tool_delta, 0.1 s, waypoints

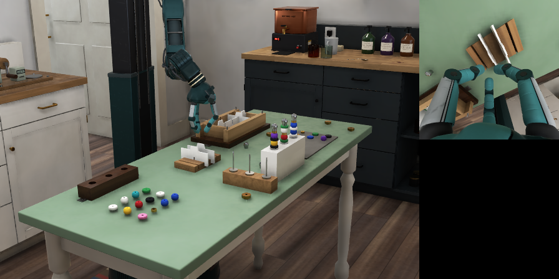R -41 523 1786, -4 100 -5, -99 -3 12, 22, tips 0 -19 153, 17 10 152, -17 10 152. Base. Camera 644, -1 30 95, 100 2 0

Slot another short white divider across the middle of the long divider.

R536510512499503496499t500500499i500500500m500500500 B500500500
